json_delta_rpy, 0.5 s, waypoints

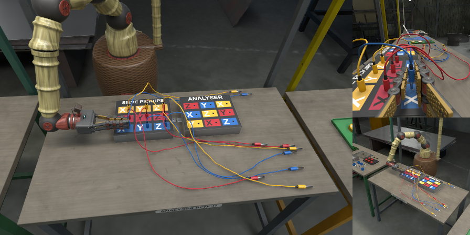R 548 22 95, 1 100 -9, 100 0 1, 13. Base. Camera 1169 144 809, -66 10 -75, 11 99 3

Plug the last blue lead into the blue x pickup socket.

{"arm": {"position": {"x": -0.2, "y": -0.3, "z": -26.2}, "rotation": {"roll": -6.4, "pitch": 0.4, "yaw": 0.0}, "grip": 0.00}, "base": {"forward": 0.1, "left": -0.2, "turn_left": 0.0}}
